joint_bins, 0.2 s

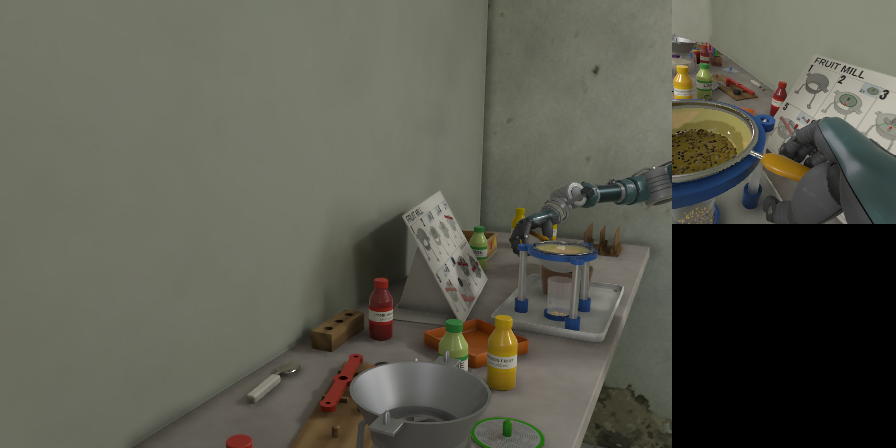R joints 56 30 -71 89 85 -30 3, 566 108 131, -10 55 -83, 70 63 34, 33, tips 15 20 124, 22 66 124, 5 69 124, -12 65 119, -26 70 109. Torso joints 733. Base. Camera 218 1755 540, 48 -86 -20, -88 -48 -1

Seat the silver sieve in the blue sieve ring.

128 128 128 128 128 128 128 101 128 128 128 127 130 129 127 130 129 128 131 129 127 130 128 128 128 128 128
